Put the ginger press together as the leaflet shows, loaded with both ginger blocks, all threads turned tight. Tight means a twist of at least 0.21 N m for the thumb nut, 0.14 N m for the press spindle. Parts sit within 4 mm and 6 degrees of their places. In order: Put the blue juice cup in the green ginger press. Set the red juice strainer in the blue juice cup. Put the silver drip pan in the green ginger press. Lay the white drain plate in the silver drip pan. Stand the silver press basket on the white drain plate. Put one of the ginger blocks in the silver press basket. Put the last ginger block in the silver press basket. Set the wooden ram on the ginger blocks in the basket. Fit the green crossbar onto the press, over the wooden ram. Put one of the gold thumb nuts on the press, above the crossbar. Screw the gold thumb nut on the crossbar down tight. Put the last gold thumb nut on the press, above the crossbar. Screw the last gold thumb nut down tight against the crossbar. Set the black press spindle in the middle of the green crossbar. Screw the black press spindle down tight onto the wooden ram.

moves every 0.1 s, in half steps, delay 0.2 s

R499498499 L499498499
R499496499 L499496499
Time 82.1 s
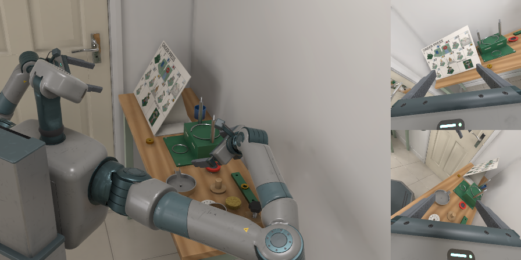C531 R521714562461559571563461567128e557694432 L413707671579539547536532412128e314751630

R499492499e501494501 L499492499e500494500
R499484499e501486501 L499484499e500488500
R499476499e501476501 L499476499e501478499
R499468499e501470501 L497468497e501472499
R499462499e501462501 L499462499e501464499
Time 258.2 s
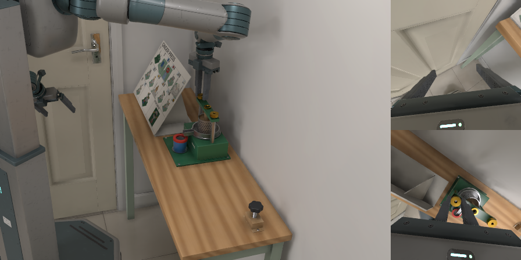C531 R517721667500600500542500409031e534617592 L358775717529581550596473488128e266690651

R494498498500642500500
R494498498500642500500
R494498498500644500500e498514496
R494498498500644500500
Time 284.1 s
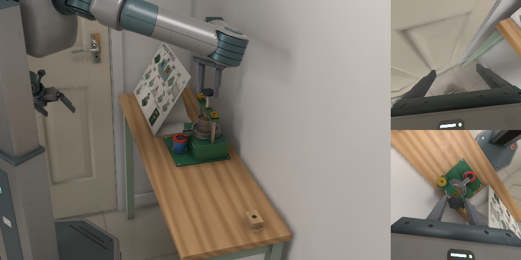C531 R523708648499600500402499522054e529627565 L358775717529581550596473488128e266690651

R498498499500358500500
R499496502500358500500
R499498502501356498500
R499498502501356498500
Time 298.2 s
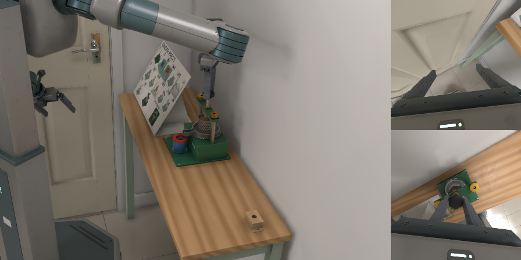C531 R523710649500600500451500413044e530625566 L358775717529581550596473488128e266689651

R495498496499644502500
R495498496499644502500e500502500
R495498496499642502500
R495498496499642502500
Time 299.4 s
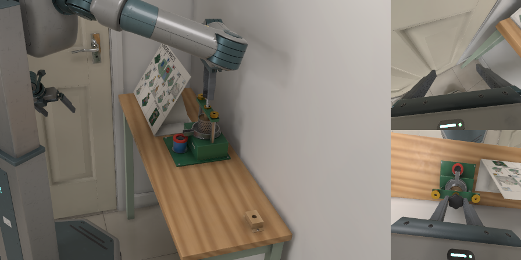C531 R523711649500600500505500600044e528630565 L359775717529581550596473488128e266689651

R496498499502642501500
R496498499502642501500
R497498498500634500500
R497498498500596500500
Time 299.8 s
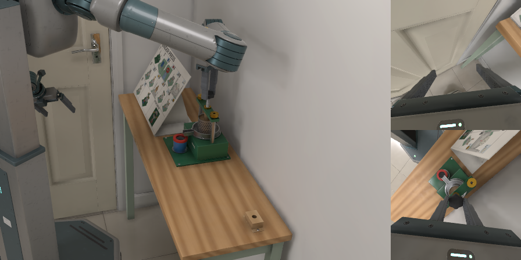C531 R523711649500600500572500570044e528632565 L358775717529581550596473488128e266689651

hold
hold
hold
R497498498500500500500
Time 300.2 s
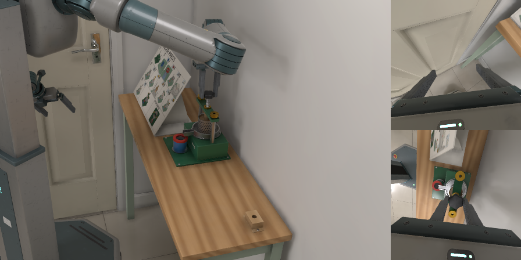C531 R523711649500600500594500534044e528633565 L358775717529581550596473488128e266689651

R496498499500492500510
R496498499500452500500e503490502
R496498499500406500500
R498496499500372500500
R498498499500360500500
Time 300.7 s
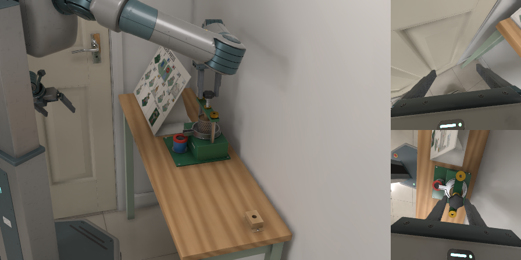C531 R523711649500600500584500555054e528632565 L358775717529581550596473488128e266689651

R497498498500358500500
R497498498500358500500
R497496498500358500500
R497498498500358500500e505486504
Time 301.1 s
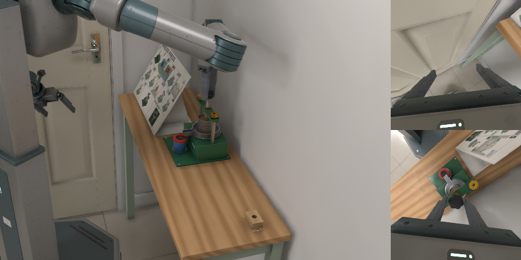C531 R523711649500600500525500597054e528630565 L358775717529581550596473488128e266689651

R498498499500358500500
R498498499500358500500
R498496499500358500500
R498496499500358500500
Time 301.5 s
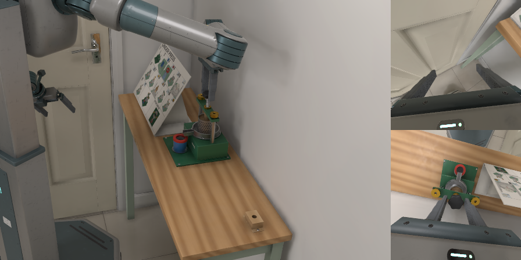C531 R523711648500600500443500582054e529628565 L358775717529581550596473488128e266689651

R498496499500358500500
R498498499500358500500e503490502
R498498499501358498500
R498498499501358498500
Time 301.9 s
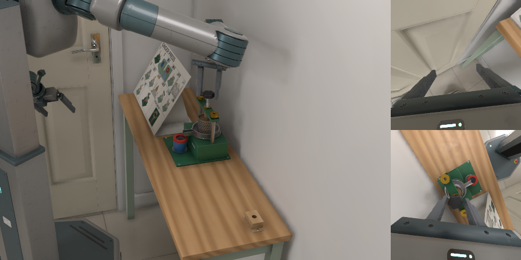C531 R523711648499600500400499501054e529627566 L358775717529581550596473488128e266689651

R498498499500358500500
R500498500500358500500
R499498502500358500500e504488505
R497498500500356500500
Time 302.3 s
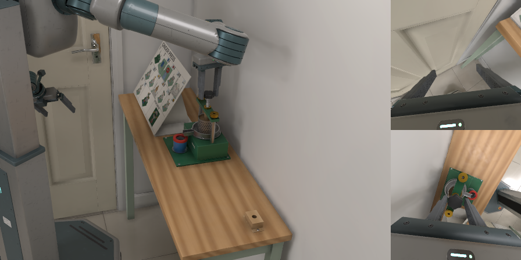C531 R523711648500600500426500433054e530626566 L358775717529581550596473488128e266689651

R497496500500364500500
R497498500500404500500
hold
hold
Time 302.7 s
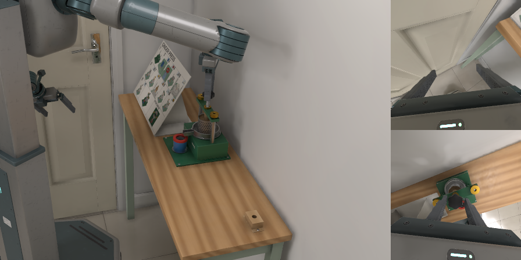C531 R523711648500600499501499400054e530624566 L358775717529581550596473488128e266689651

hold
hold
R497498498500548500484
R497498498500594500500
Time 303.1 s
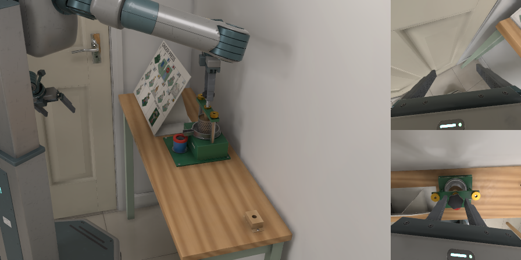C531 R523711649500600500513500401054e530624567 L358775717529581550596473488128e266689651

R497498498500632500500
R496498495500640500500e498506499
R496498495500642500500
R495498496500642500492
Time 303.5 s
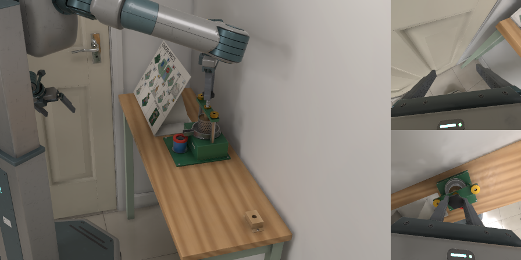C531 R523711649500600500450500413045e530625566 L358775717529581550596473488128e266689651

R495498496500644500500
R495498496500642500500
R495498496500642500500e499506502
R495498496500642500500
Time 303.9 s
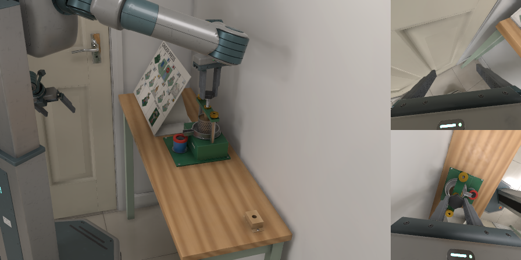C531 R523711649500600500405500470045e529627565 L358775717529581550596473488128e266689651

R495498496500644500500
R495498496499642502500
R495498496499642502500
R495498496499642502500e499506502
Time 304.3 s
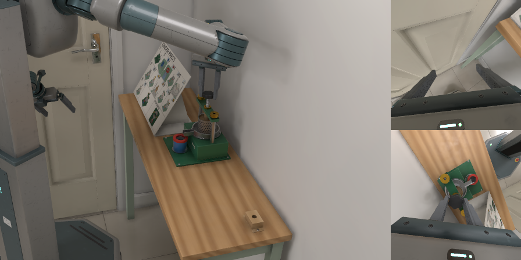C531 R523711649500600500415500553045e529628565 L358775717529581550596473488128e266690651

R494498498500644500500
R496498499500644500500
R496498499500642500500
R497498498502642501500
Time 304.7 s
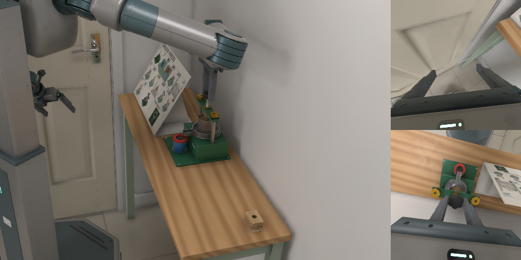C531 R523711649500600500484500599045e529630565 L358775717529581550596473488128e266689651

R497498498502642501500
R497498498500642500500e498506499
R497498498500634500500
R497498498500596500500
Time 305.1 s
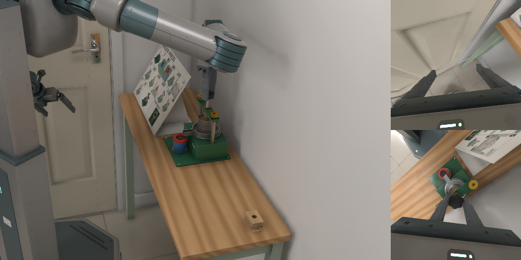C531 R523711649500600500572500570045e528632565 L358775717529581550596473488128e266690651

hold
hold
hold
hold
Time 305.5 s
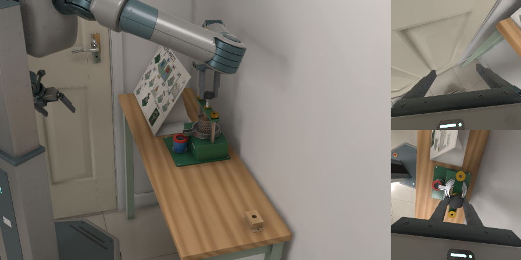C531 R523711649500600500594500534045e528633565 L358775717529581550596473488128e266689651

R497498498500452500510
R497498498500404500509
R495498496500368500500
R495498496500358500500
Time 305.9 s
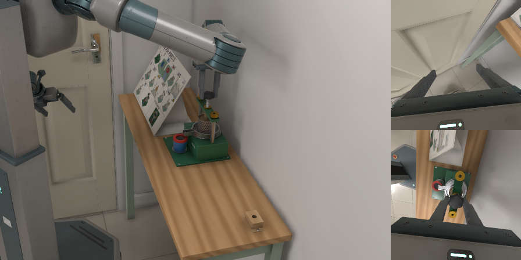C531 R523711649500600500589500546045e528632565 L358775717529581550596473488128e266689651

R495498496500356500500
R498496499500356500500e505484504
R497496500500358500500
R498498499500358500500
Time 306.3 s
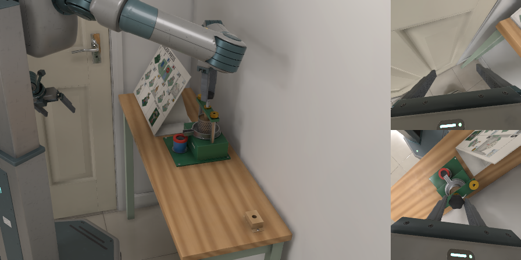C531 R523711648500600500525500597054e528631565 L358775717529581550596473488128e266690651

R497498498500358500500
R498498499500358500500
R498498499500358500500
R498498499500358500500e504490505
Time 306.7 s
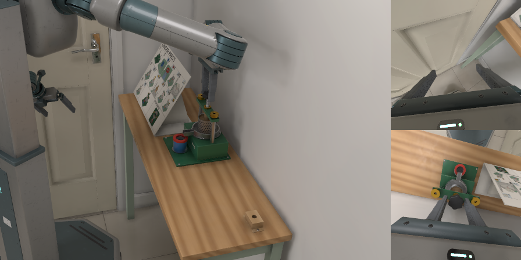C531 R523711648500600500444500583054e529629565 L358775717529581550596473488128e266689651

R498498499500356500500
R498496499500356500500
R498496499500358500500
R498498499501358498500
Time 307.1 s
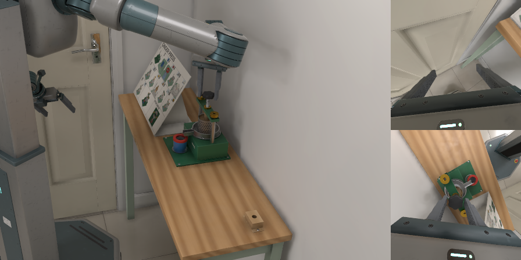C531 R523711648499600500401499511054e529627566 L358775717529581550596473488128e266690651

R498498499501358498500e504488505
R500498500501358498500
R499496502500368500500
R497498500500410500500
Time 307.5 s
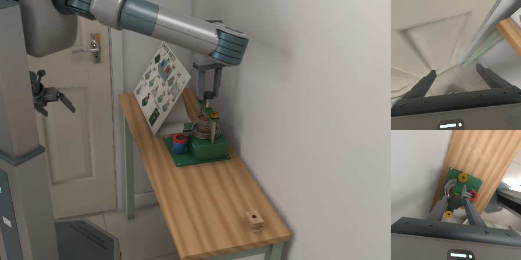C531 R523711648500600500426500432054e530625566 L358775717529581550596473488128e266690651

hold
R498498499500488500500
R498498499
hold
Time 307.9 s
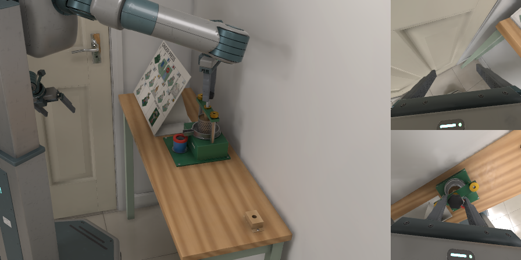C531 R523711648500600500468500405054e530625566 L358775717529581550596473488128e266690651

R497498500500510500485
R496498499500552500500
R496498499500598500500
R495498496500630500500
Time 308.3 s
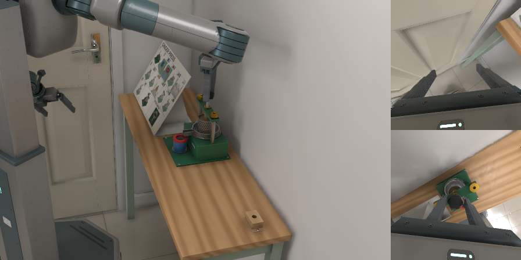C531 R523711649500600500465500406045e530625566 L358775717529581550596473488128e266690651

R495498496500642500500e499504502
R495498496500644500492
R494498498500644500500
R494498498500644500500
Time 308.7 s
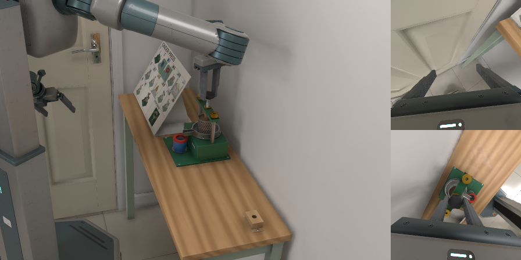C531 R523712649500600500411500455045e530626566 L358775717529581550596473488128e266690651

R494498498500644500500
R496498499500644500500
R496498499499644502500e499508502
R496498499500644500500
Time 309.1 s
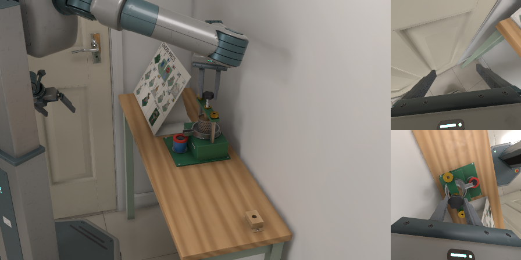C531 R523712649500600500412500548045e529628565 L358775717529581550596473488128e266690651

R496498499500644500500
R496498499500644500500
R497498498500644500500
R497498498500644500500e497508500
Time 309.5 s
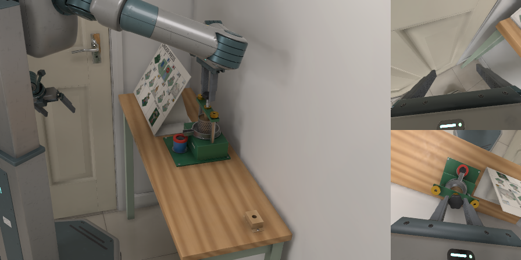C531 R523712649500600500469500595045e529630565 L358775717529581550596473488128e266690651

R497498498500644500500
R498498499500644500500
R498498499502634501500
R497498498500598500500
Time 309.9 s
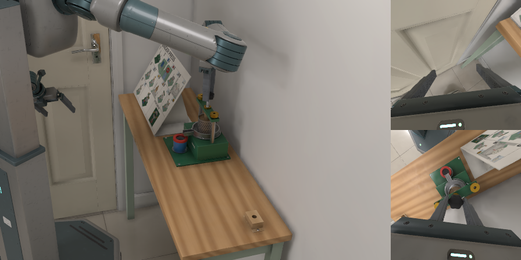C531 R523712649500600500553500585045e528632565 L358775717529581550596473488128e266689651

R497498498500556500500
R497496498500524500500
hold
hold
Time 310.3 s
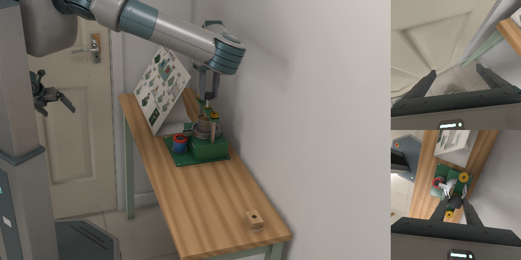C531 R523712649500600500589500546045e527633565 L358775717529581550596473488128e266689651

R497498498500500500504
hold
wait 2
R497498498500510500500
R497498498500518500500
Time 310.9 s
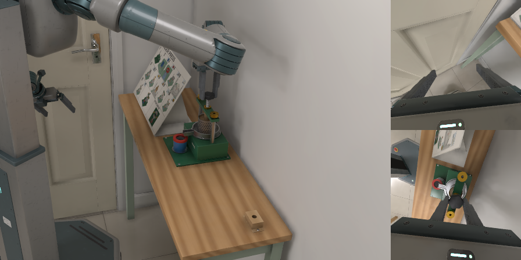C531 R523712649500600500590500544044e527633565 L358775717529581550596473488128e266689651

R497498498500518500500
hold
hold
hold
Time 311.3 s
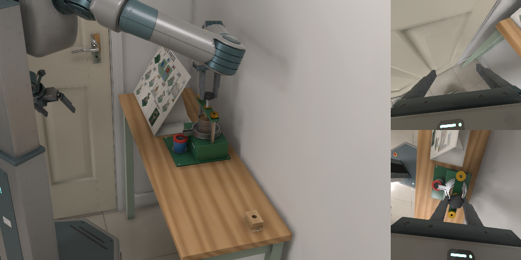C531 R523712649500600500593500537044e527633565 L358775717529581550596473488128e266689651

R496496499500502500512
R496494499
hold
R497490500
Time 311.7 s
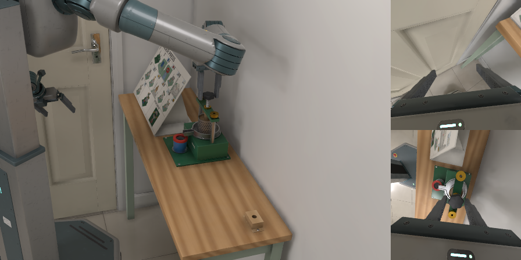C531 R523712649500600500593500536056e527633565 L358775717529581550596473488128e266689651

R498478499
R498460499500498500500
R491434496500490500500e508468496
R481414489500478500500
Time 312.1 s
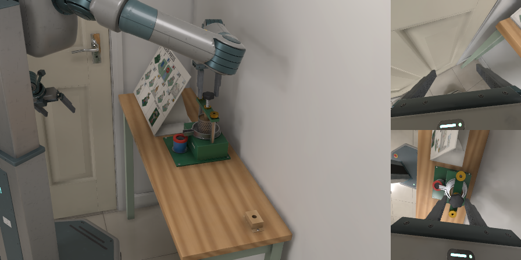C531 R523708649500600500593500537056e528632564 L358775717529581550596473488128e266689651

R467404481498468499500
R457406474498464499500
R453418470500464500500
R453432470499468502500
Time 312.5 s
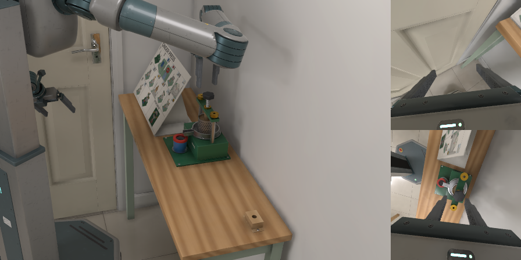C531 R518694646501600500586499551056e529625562 L358775717529581550596473488128e266689651

R457454474499476502500
R464474478499482502500
R478490486
R488496493
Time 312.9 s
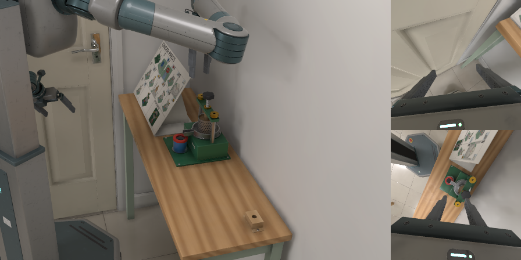C531 R511685641500600500577500564056e529621559 L358775717529581550596473488128e266689651

hold
hold
hold
hold
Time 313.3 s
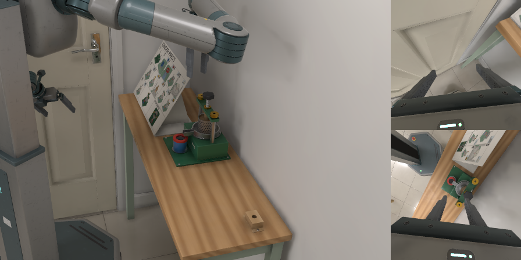C531 R510684641500600500575500566056e529621558 L358775717529581550596473488128e266689651

hold
hold
hold
hold
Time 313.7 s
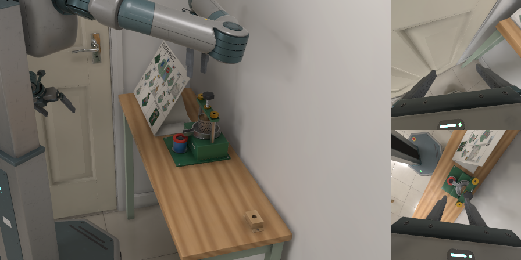C531 R510684641500600500576500566056e529621558 L358775717529581550596473488128e266689651

hold
hold
hold
hold
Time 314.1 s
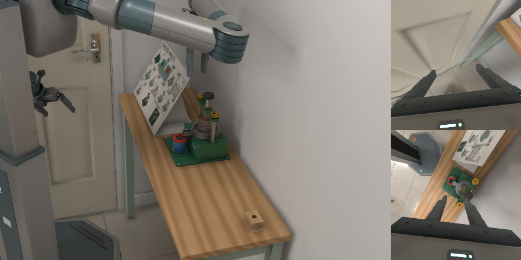C531 R510684641500600500576500566056e529621558 L358775717529581550596473488128e266689651

done
